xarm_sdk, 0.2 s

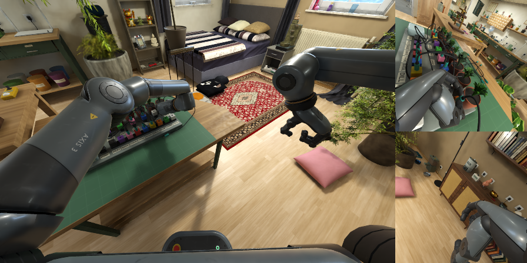R 391 -338 193, 0 -1 -100, -57 -82 1, 28, tips 17 16 107, 27 77 109, 6 44 74, -13 41 66. L 762 176 75, 85 22 -48, 36 -90 24, 0, tips 14 -36 106, 25 -54 109, 6 -45 64, -14 -43 56. Base. Head -1 47. Camera 129 -3 527, 68 -2 -74, -3 -100 0
right.set_servo_cartesian([391.4, -338.2, 192.9, 179.5, -0.2, -34.8])
right.set_gripper_position(247)
right.move_thumb(17.0, 15.9, 107.5)
right.move_index(26.7, 76.7, 109.1)
right.move_middle(5.6, 43.9, 74.5)
right.move_ring(-13.1, 40.5, 66.4)
left.set_servo_cartesian([761.6, 176.0, 75.2, 153.9, -57.6, 44.4])
left.set_gripper_position(0)
left.move_thumb(13.7, -35.9, 106.0)
left.move_index(24.6, -54.4, 109.3)
left.move_middle(5.6, -44.8, 63.8)
left.move_ring(-13.6, -43.0, 56.1)
base.move(0.0, 0.0, 0.0)
head.move(-1.5, 47.4)

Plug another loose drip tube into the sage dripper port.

right.set_servo_cartesian([391.4, -337.4, 193.4, 179.5, -0.3, -34.8])
right.set_gripper_position(249)
right.move_thumb(17.6, 15.4, 107.4)
right.move_index(26.4, 76.3, 109.0)
right.move_middle(5.6, 43.9, 74.6)
right.move_ring(-13.2, 40.5, 66.6)
left.set_servo_cartesian([759.3, 178.0, 71.2, 154.3, -57.4, 44.1])
left.move_thumb(22.1, -62.3, 88.8)
left.move_index(22.7, -30.8, 87.8)
left.move_middle(5.6, -44.8, 63.9)
left.move_ring(-13.6, -43.0, 56.0)
base.move(0.1, 0.0, 0.0)
